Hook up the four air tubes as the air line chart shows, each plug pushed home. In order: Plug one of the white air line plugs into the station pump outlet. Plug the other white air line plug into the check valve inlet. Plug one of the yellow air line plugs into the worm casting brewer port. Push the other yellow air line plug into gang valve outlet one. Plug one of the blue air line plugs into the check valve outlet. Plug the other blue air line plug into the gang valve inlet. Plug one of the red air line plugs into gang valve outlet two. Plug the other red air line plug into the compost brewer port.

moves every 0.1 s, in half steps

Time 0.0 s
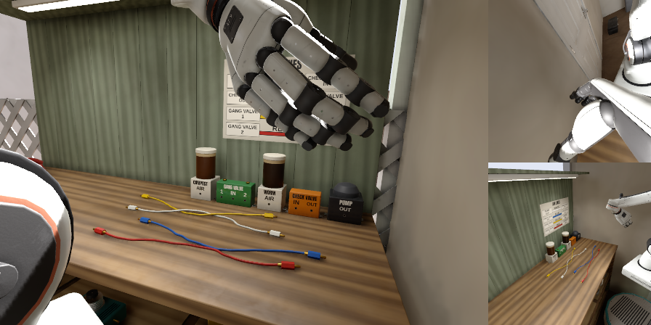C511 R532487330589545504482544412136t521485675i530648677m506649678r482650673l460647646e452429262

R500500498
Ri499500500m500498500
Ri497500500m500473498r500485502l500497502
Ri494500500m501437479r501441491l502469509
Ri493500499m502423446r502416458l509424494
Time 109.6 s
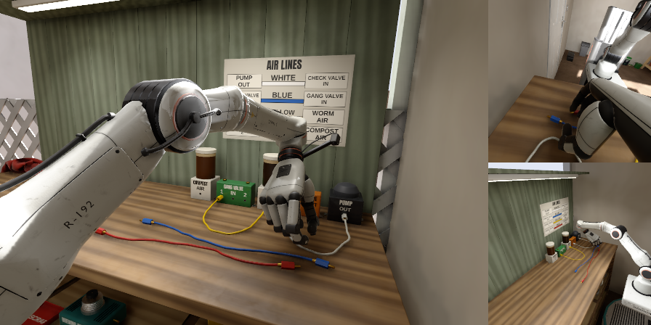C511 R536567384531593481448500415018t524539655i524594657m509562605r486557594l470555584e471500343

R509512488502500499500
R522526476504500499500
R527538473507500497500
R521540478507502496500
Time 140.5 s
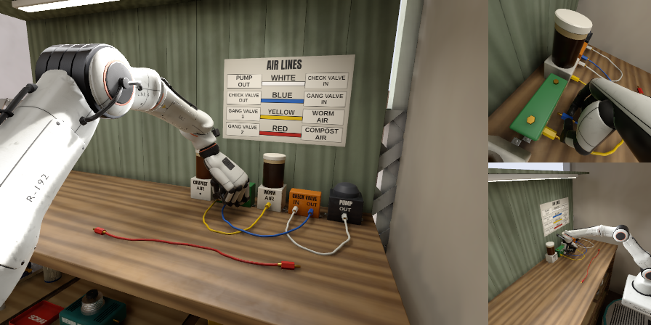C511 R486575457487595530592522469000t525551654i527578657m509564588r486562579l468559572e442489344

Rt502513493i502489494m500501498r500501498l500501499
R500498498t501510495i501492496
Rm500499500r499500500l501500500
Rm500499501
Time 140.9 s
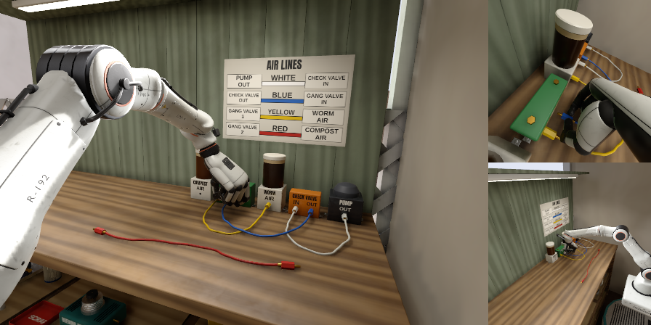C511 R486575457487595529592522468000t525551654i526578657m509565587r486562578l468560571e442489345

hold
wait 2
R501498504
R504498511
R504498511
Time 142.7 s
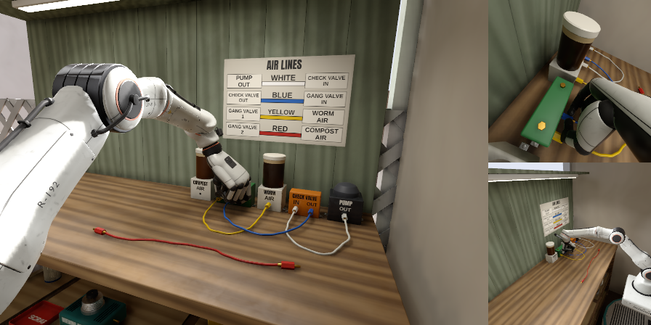C511 R487575462487595528591522465000t524551654i526579657m509564589r485562579l468560572e443494350

R504498509500504500500
R504498509
R506498510500500500500
R504498509
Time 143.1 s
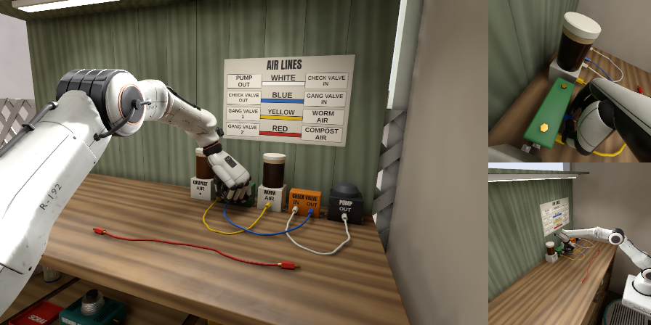C511 R488574462488595528591522464000t522551654i526579657m509564589r485562579l468560572e443496351

R504498509
R504498511
Ri504479486
hold
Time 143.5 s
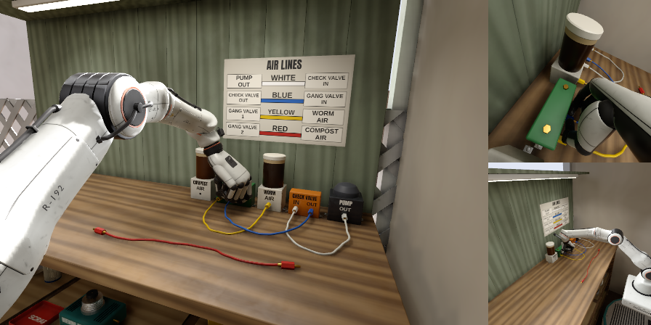C511 R488575463488595528591522464000t522552654i527579657m509564589r485562579l468560572e444497352

hold
R502498500500498500500
R500498498500496500500
R499496496502494499500
R497496493
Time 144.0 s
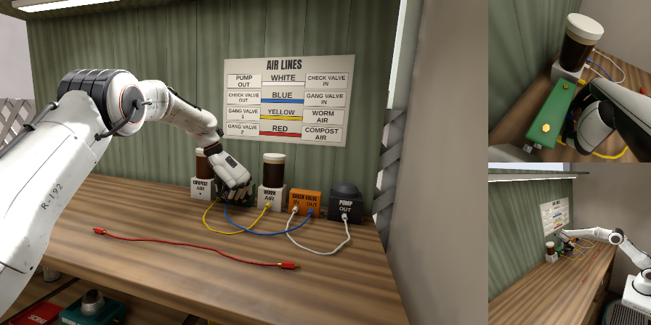C511 R488575463487595529592522467000t523551654i527579657m509564589r485562579l468560572e443495351

hold
hold
R499496496t503516492i503484490
R500496498t501506497i501494497
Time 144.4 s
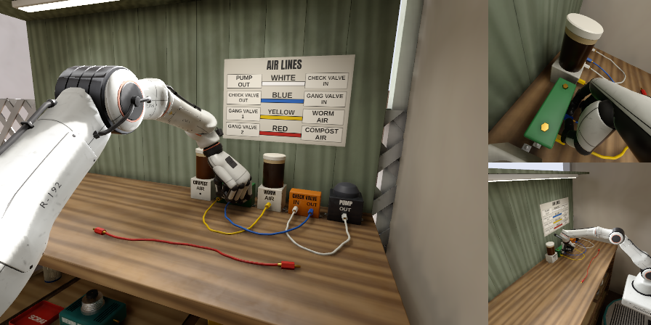C511 R488575463487595529592522467000t524551654i530579657m509564589r485562579l468560572e443495350

Rt499499500i499500500l500500501
Rt499498500i497501500l500500501
R499492498t500498500i499502500l501500500
R497486493t500497500i499502500l501500500
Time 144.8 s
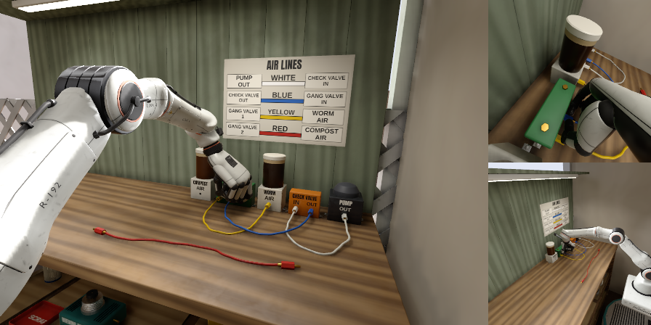C511 R488574463487595529592522467002t523549654i527581658m509564589r485562580l468560573e443495350

R496476489t500495500i499507499m500499503r500499502l501499501
R496464483t501497500i499507498m500499508l500499502
R489458467i499505499m500499508r500498505l501498504
R483456449i499501500m500500509r500497509l501497508
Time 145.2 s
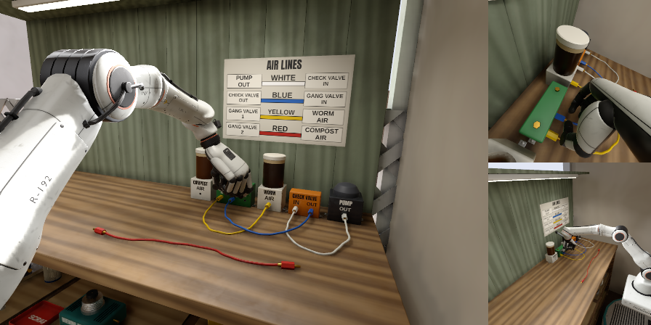C511 R487567459487595529592522467008t524546654i526588656m509563596r485560582l468558575e442490346

R477462433m499500508r500499506l501499505
R476472427m499499507r500500503l500500504
R480480438i500499500m500500503r500500503l501500502
R486484454m500500502r500500503l501500502
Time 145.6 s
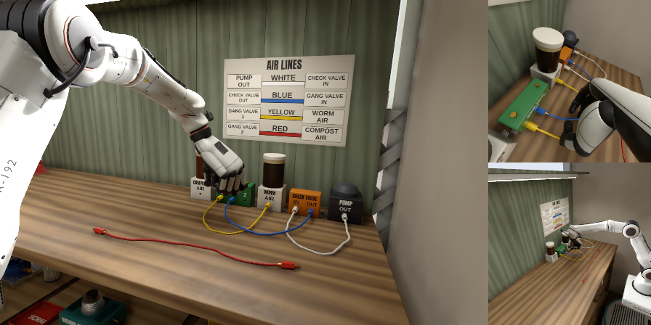C511 R482561445488595530592522467008t524546654i525588657m509562604r486559589l469557581e439479332

R492494473m500500502r500500503l501500502
Rr500499502l501500502
hold
Rr500499502l501499501
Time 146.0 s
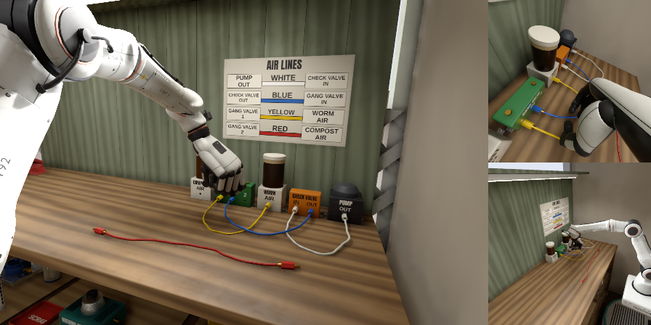C511 R481560442488595529592522467007t524546654i525587657m509561605r486558593l470556584e438477329

hold
hold
R508496481500508498500t500497500i499503500
R516494465501516496500t500493500i499507500
R524490448501526496500
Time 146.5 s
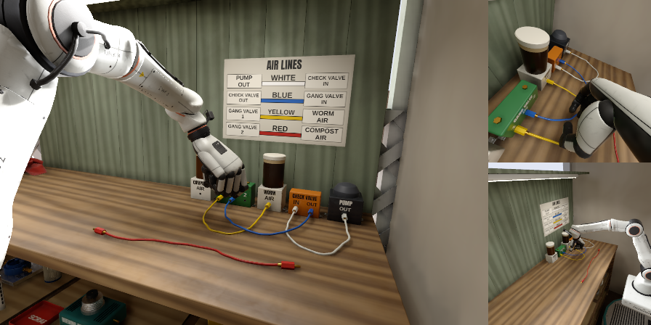C511 R483560438491595530590521462012t524543654i525590657m509562606r486557594l470556584e438476327

R528490441501532494500
R529492437499534494500
R529494437497536493500
R531492439497536493500
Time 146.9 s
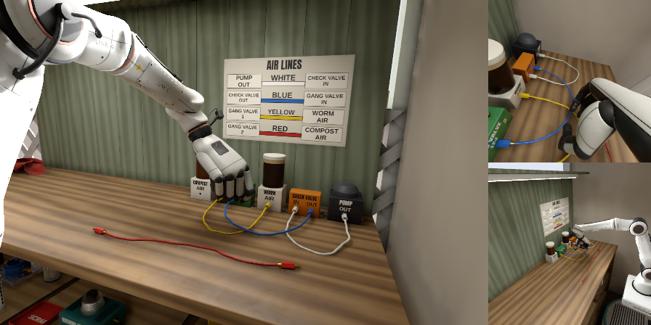C511 R490558424504595532576517437018t524539654i524594657m509562606r486557594l470556584e438474322

R531492439496536493500
R529494437496536493500
R531494437496536493500
R531494437496536493500
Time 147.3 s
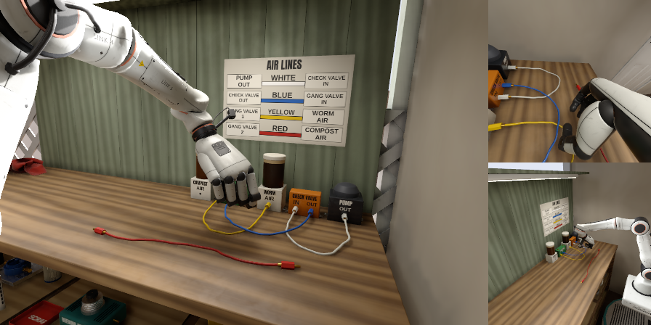C511 R498557410517595527558513419018t524539654i524594657m509562606r486557594l470556584e438473320

R531500437494536492500
R531504439493536494500
R532508440493536494500
R531512439493536494500
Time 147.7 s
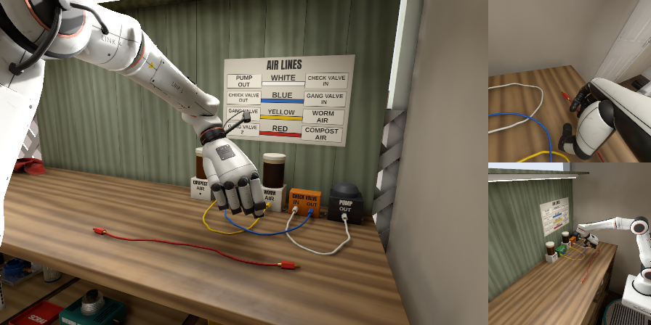C511 R505558397528594518535508406018t524539654i524594657m509562606r486557594l470556584e440473319

R530516441493538494500
R530518441493538494500
R530522443493536494500
R529524445493534496500
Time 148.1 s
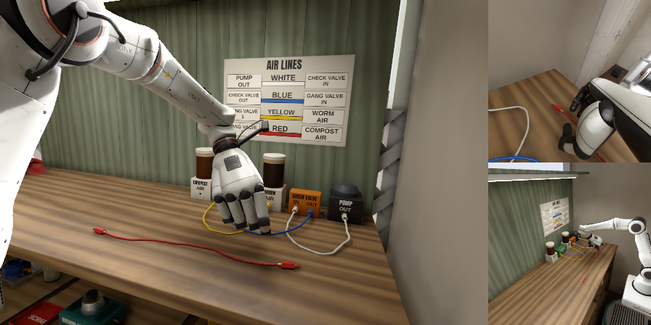C511 R511562384534594505508503400018t524539654i524594657m509562606r486557594l470556584e444474322

R526524451495532497500
R521518464495522497500
R511512478496512499500
R503504488
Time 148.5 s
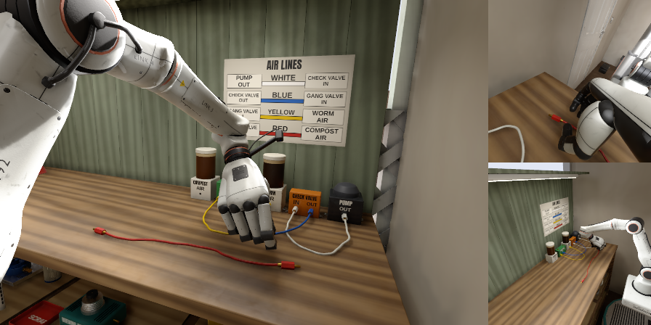C511 R515566377536593498494500400018t524539654i524594657m509562606r486557594l470556584e448476324

hold
hold
hold
R510508494500502500500
R521520488
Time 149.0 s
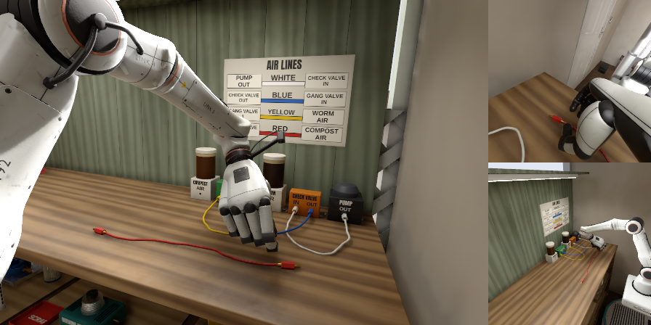C511 R517567376536593497493500400018t524539654i524594657m509562606r486557594l470556584e448476324

R528532484500504500500
R526538484502504500500
R522534487
R514526491500502500500
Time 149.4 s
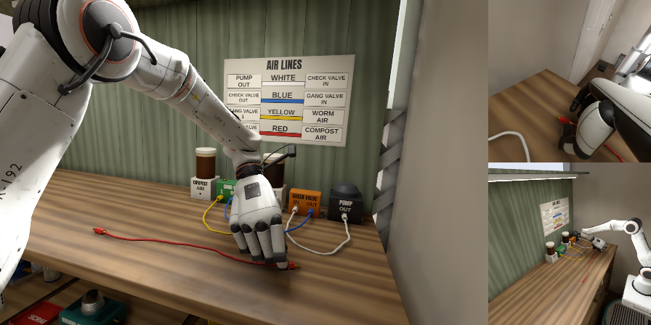C511 R522575374535593497490500400018t524539654i524594657m509562606r486557594l470556584e452478326

R507518497500502500500
R502512499
hold
hold
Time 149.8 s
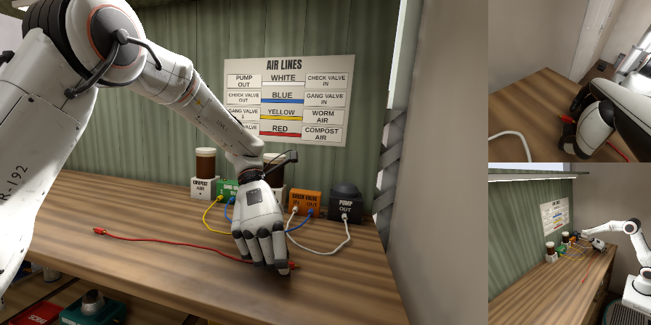C511 R523578374535593496490500401018t524539654i524594657m509562606r486557594l470556584e453479327

hold
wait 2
R500502500
R500504500
R500508500
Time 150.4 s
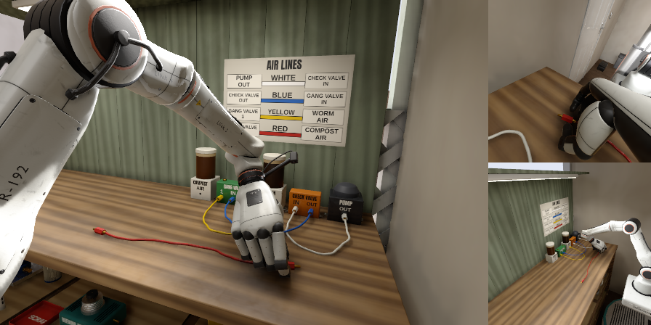C511 R523578374535593496490500401018t524539654i524594657m509562606r486557594l470556584e453479327

R499508498500498500500
R499510498
R500508498
R499498498
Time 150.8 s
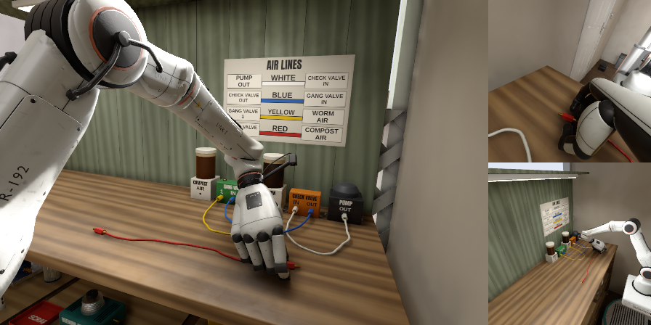C511 R523580374536593497491500400018t524539654i524594656m509562606r486557594l470556584e453480328

Rt500499501
R500498498
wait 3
Rt500504500i500497500
Rt500506500i500495500
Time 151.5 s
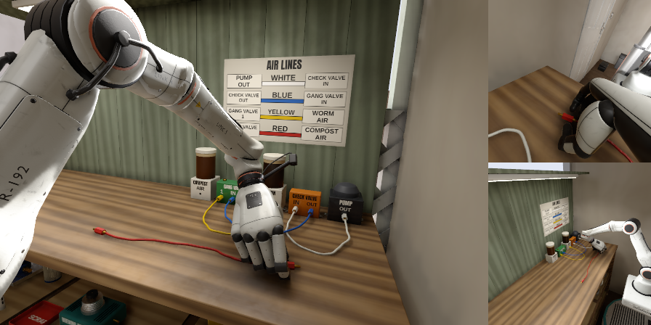C511 R523580374535593496491500400016t524540655i524593657m509562606r486557594l470556584e453479327

hold
Ri500495500
Ri501495500
R500496500t500501500i501495500
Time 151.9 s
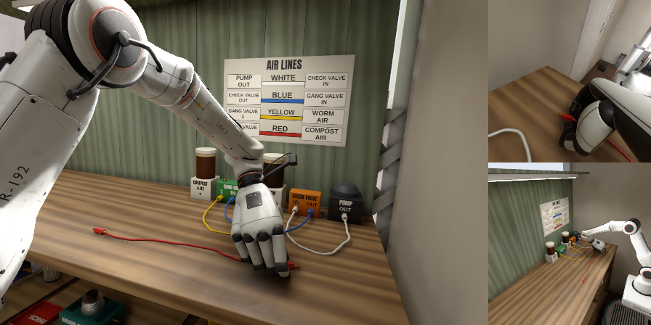C511 R523580374535593496491500400009t524544655i525588657m509561605r486557594l470556584e453479327

Rt500502500i501495500
R499498498t500503500i500495500
Rt500504500i500495500
Rt500504500i500495500
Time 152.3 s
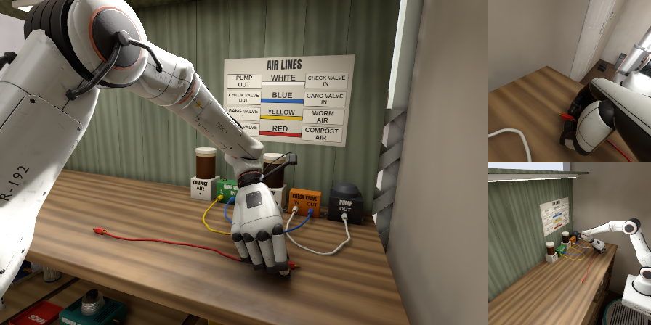C511 R523579374535593496491500400003t524548655i526582657m509561605r486557594l470556584e453479327

Rt500504500i501494500
Rt500499500i500499500
Rt501503498i501496497m500500499r500500499l500500499
Rt501505498i501495497m500500497r500500497l500500498
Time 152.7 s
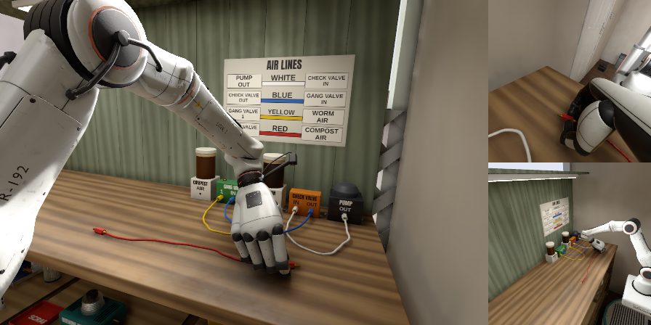C511 R523579374535593496491500400000t525549654i526579656m509561605r486557593l470556584e453479327

R500498498
Rt500504499m500500497r500500497l501500498
hold
Rt500505498i500495498m500500498r500501498l500501498
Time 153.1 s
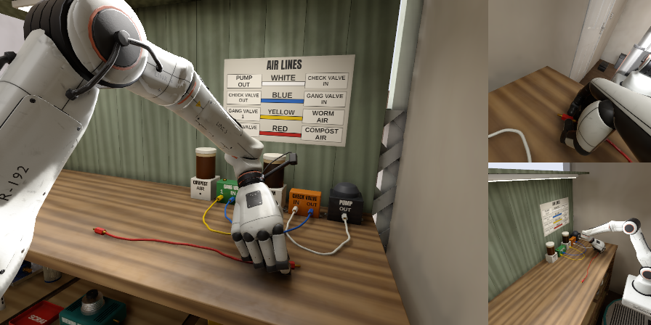C511 R523579374535593496491500400000t525550655i526579656m509561601r486557590l470556582e453479327

Rt500506498m500500498
hold
Rt501507497i501493497m500500498r500500499l501500499
Rt501508497r500500498
hold
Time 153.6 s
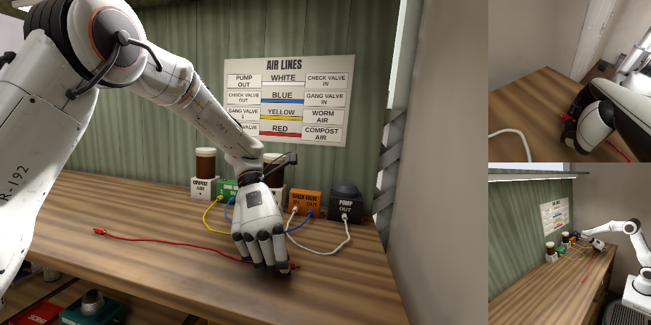C511 R523579374535593496491500400000t524550655i526578657m509562599r486558588l470556580e453479327

Rt501509496i502492496m500501498r500501498l500500498
Rt501510496i502491496m500501496r500501497l500501497
R500498500t501511495m500500496r500501496l500501497
R500492498i501490495m500500496r500501496l501501497
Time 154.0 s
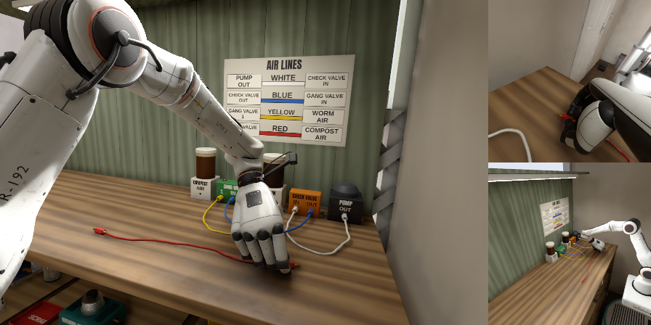C511 R523579374535593496491500400000t525551655i527578657m509562595r486559584l469558576e453479327

R499482498502496500500t501511494m500500496r500501496l500501497
R498466500502490500500i502489494m500501496l500501497
R493454503502484499500m500501497r499501497
R483448512504476501500t501512494i502488493m500501498r499502498l500501498
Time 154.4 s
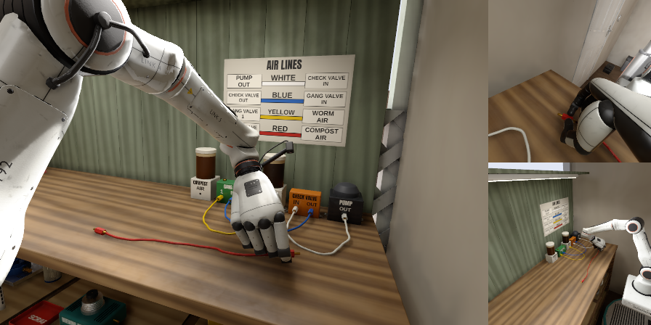C511 R522571375535594502500502400000t525551655i526578657m509563590r486560580l469559573e450476323

R472448522506468501500t502513494i503487493
R464458531506466501500t502514493r500501500l501500500
R458468538505466503500i503486492m500500501r500500501
R456478539505468503500t501515492i501485491m500500502l501499502
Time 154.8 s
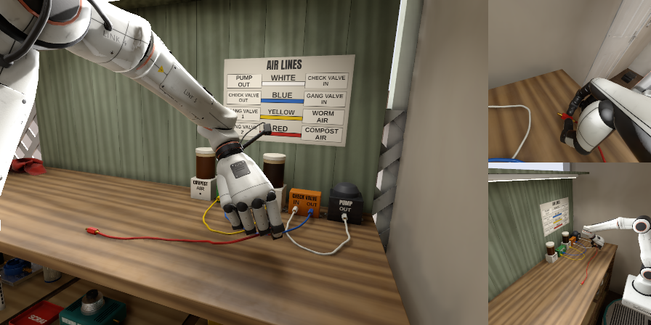C511 R514563383531594514526506404000t525551655i527578657m509564590r486561580l469559573e443472315

R456482541505468503500t501516492i501485491r500499501
R455488543505466505500m500499502r500499501
R457492545505466505500t502517492i503484491
R460494548505466505500t502517491i503483490
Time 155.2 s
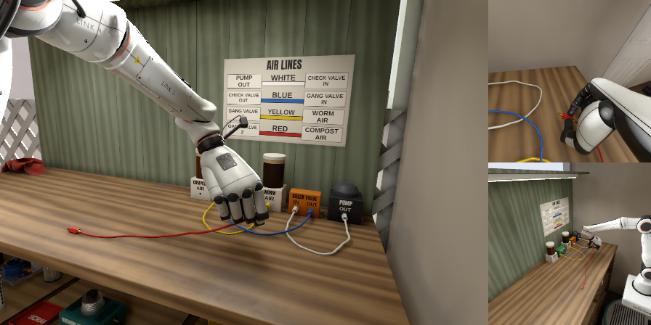C511 R503561394523594524550510414000t525551655i526578657m509563592r486560582l469558574e438470311

R462496549505466505500t502518491i504483490
R467498552505466505500t502518490i503482489
R469502554504466507500t502519490m500501499r500501500
R474506558504466507500
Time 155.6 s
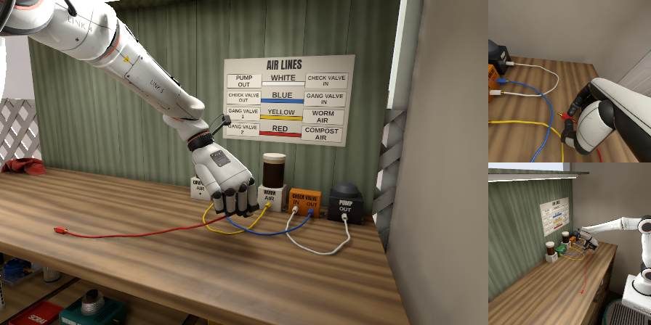C511 R495561406512594531569514429000t524551655i526578657m509563592r486560582l469558574e437469311

R480508559505464505500t503520489i504481488r500501499
R484510560505466505500
R488512561504466507500t503522488i504480487m500500499l500501499
R492514562503466507500
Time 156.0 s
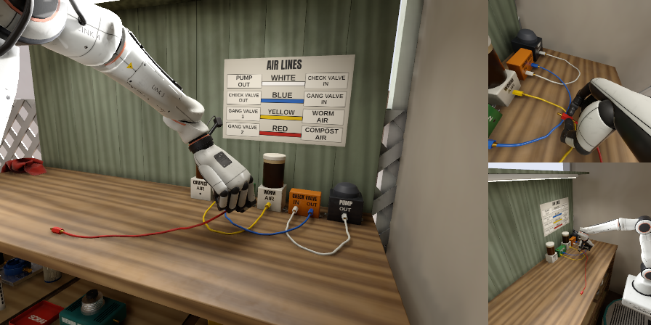C511 R492564418501594534583518447000t525551655i527578657m509564591r486561581l469559574e437471314

R496516563503466507500i503479486r499500499
R498518561503470507500t503523487i503478486m500500499r499500499
R500516553503478505500
R502510537504488501500
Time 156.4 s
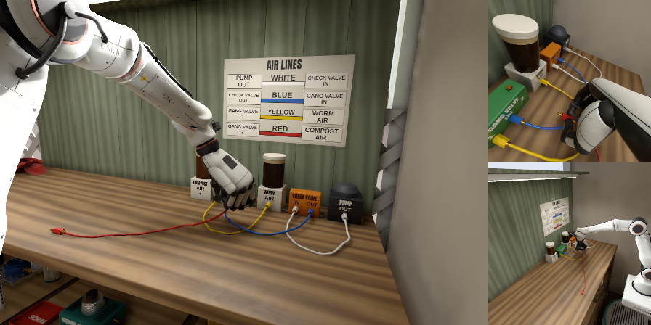C511 R490568432489594532592522467000t525551655i527578657m509564590r485561581l469559573e439474322

R501504521
R501500506m500500499r500501499l501500499
Rt503521488i503480487r500501498
Rt503517491i502484490m500501498r500501497l500501498
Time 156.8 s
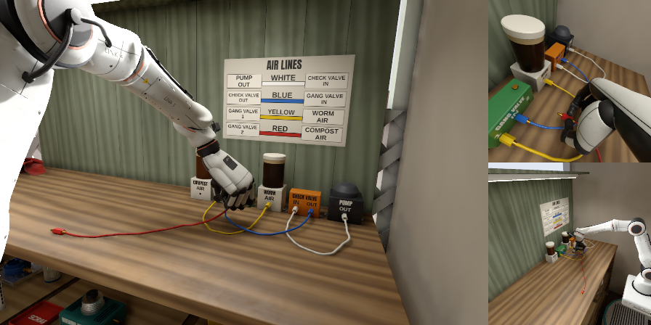C511 R490569435489594533592522469000t525551655i527578657m509564589r485561579l469559572e440475324

Rt502513494i501488493m500501497r500501497l500501498
Rt502511495i501490494m500501499r500501499
Rl501500500
Rt502511494m500500501r500500501l501499501
hold
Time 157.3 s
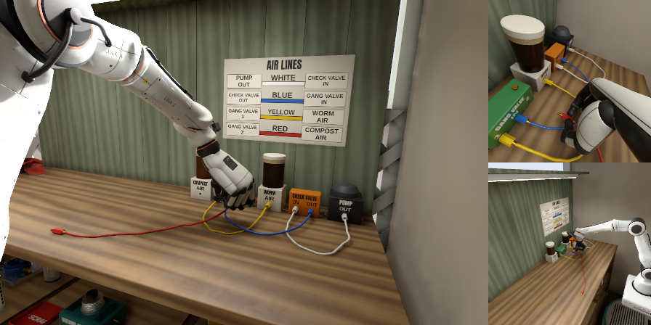C511 R490569435489594534592522468000t524551655i526578657m509565588r486562578l468560571e440475323

R501500502
R509506516500498502500
R515514532498498501500
R522520548t502513494i502489494m500499501
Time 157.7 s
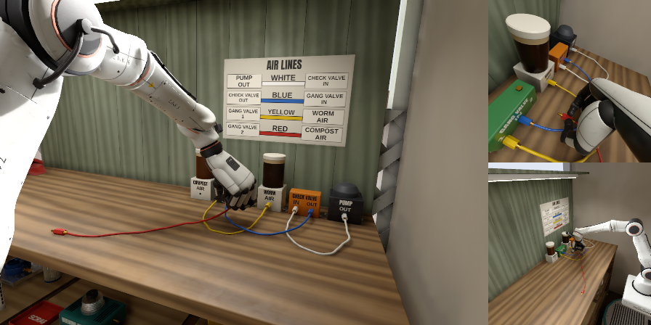C511 R491570439488594532592522469000t525551655i526578657m509565588r486561579l469559571e441477328

R525522559498498501500t503515492i503487492l501500501
R524516557498498501500t503517491i503484491
R520508548t503520490i503482489
R513500532t503522488i504480487
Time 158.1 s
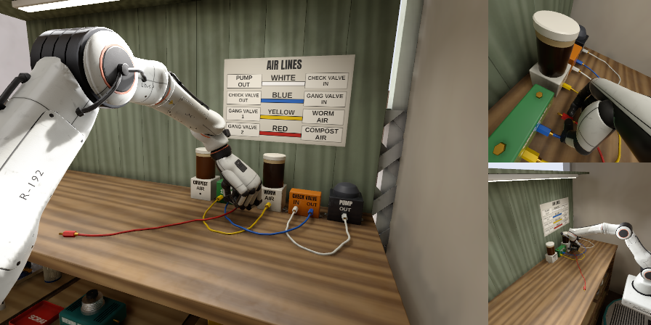C511 R496574451487595530592523469000t525551655i526578657m509564589r486562579l469560572e445486340

R507498516500498500500t504524487i504478486
R503496507i502478485
R500498500502500499500t503519490i502482489m500501499
Rt503515492i502486492m500501498r499501498l500501498
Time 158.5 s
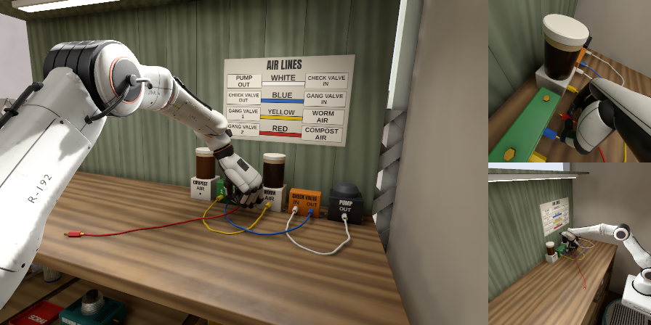C511 R497574454487595530593522470000t524551655i526578657m509564588r486562579l469560572e446488342

Rt503511494i502490494l500501499
Rm499500500r500500499
Rm500500501l501499501
hold
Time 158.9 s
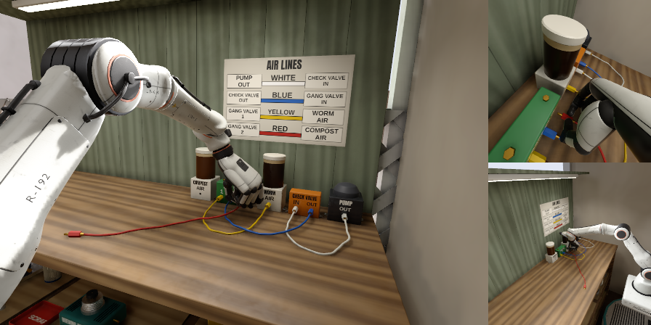C511 R497574454487594530593522470000t525551655i527578657m509565587r486562578l468560571e446488342

R500498498
hold
hold
hold
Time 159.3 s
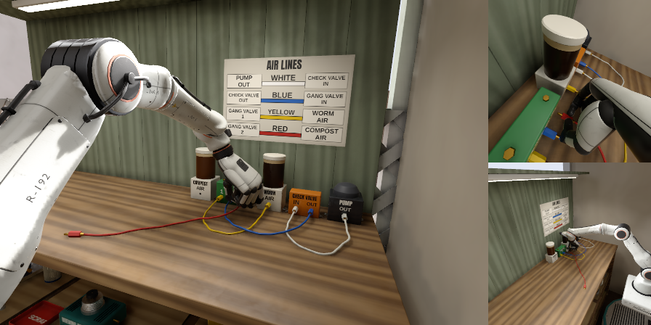C511 R497574454487594530593522470000t525551655i527578657m509565588r486561578l469560571e446488342

R503498505
R504500509
R504500509
R504496507500500500500
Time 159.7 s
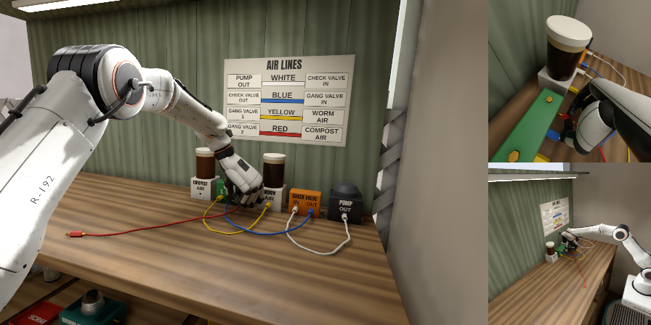C511 R498575456487594530593522470000t525551655i527578657m509565588r486561578l469560571e446489344

R504496507
R503498507
Rt502513494i501489494m500499501r500500501
Rt503515492i502486492
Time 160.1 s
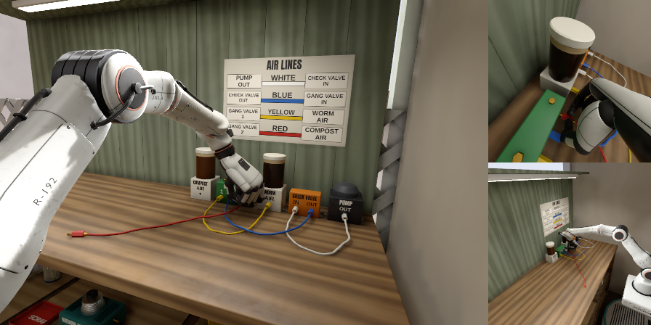C511 R498575457487595530593522470000t525551655i526578657m509564588r486561579l469560571e447491345

Rt503517491i503484491
Rt504520489i504482489
Rt504522488i503480487
Rt504524487i502477485
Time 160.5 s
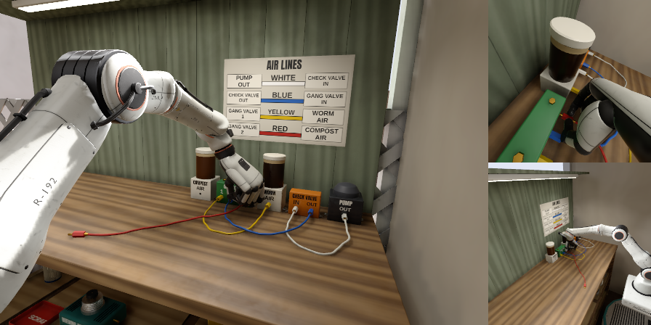C511 R498574457487595530593522470000t524551655i526578657m509564589r486561579l469559572e447491345

Ri505478486
R501498502500502502500
R503498505498504501500
R503498507498504501500
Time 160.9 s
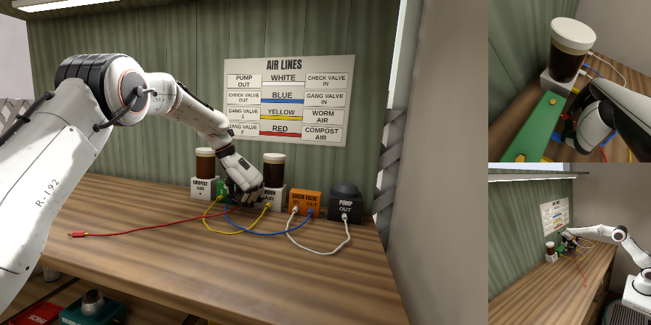C511 R498574458487595529592523468000t524551655i526578658m509564589r486561579l469559572e447492346

R504498509498504500500
R504498509498504500500
R504498509
R504498509
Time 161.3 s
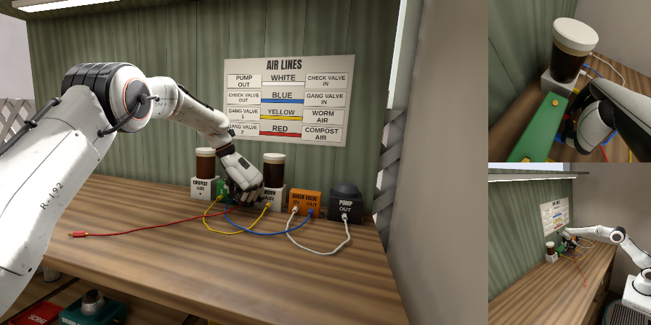C511 R498574458488595528591522465000t523551655i526578658m509564589r486561579l469559572e447494349

R506498510
R506498512
Rt504523487i505477485
R503498505
hold
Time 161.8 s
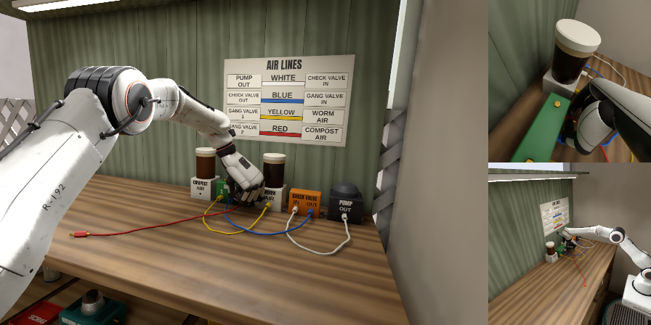C511 R499574460488595528591522465000t523551655i526578658m509564589r486561579l469559572e448495349

hold
R501498502500498500500
R500498498502496500500
R501498496502494500500
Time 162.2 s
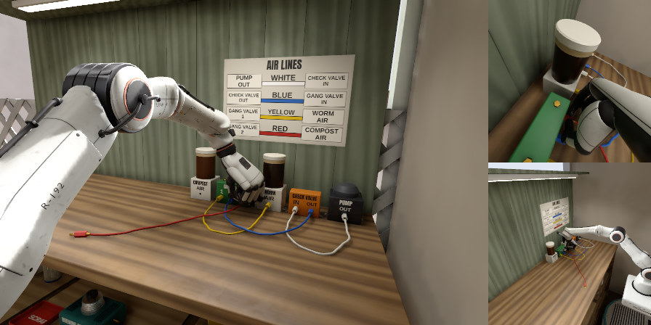C511 R499574459487595529592523467000t524551655i526578658m509564589r486561579l469559572e448494349

R499498494502496499500
R499498494t503521489i504480487
Rt504523487i505478485
hold
